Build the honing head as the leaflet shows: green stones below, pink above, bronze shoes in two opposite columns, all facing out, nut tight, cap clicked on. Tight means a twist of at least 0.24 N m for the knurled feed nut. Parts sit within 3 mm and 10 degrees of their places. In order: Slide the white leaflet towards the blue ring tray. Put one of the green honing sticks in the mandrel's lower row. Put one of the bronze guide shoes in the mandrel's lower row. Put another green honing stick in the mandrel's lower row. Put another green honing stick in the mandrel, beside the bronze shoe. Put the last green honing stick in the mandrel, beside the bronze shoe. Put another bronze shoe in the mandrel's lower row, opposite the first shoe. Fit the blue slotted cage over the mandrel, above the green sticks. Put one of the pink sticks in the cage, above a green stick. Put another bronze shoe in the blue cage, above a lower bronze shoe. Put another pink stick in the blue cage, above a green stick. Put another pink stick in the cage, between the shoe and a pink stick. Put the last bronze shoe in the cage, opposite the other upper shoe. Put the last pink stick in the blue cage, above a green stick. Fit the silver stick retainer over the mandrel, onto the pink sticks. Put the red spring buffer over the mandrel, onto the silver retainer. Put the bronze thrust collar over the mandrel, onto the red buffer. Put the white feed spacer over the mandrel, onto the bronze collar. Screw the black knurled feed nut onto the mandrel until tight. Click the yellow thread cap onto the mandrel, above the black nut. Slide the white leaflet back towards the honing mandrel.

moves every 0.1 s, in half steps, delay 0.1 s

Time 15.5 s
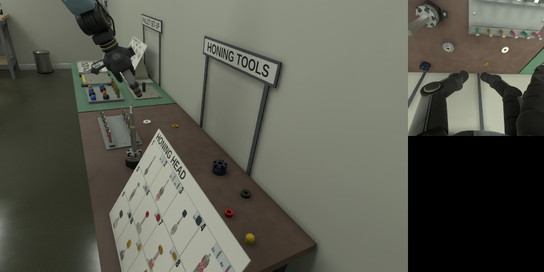C529 R437583486537589526453494588026t500472676i530624658m500521677r470622659e370436403

Rt500502500i500501499m500501501r500502498
R501502498t500503500m500499500
R501510498t500499501m500507502r500504497e501512498
R500524500i500503497r500504496e499526497
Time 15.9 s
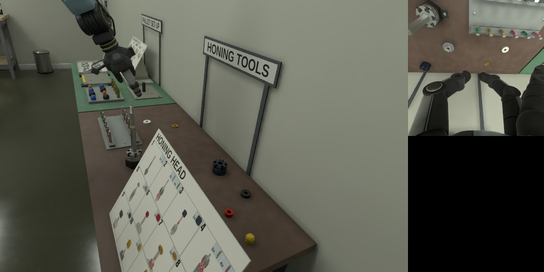C529 R437583486537589526453494588018t500476675i530623659m500518677r470622660e370436403

R500538500r500503497e500538500
R500548500e500544506
R500552500e499546508
R500546500e498544504
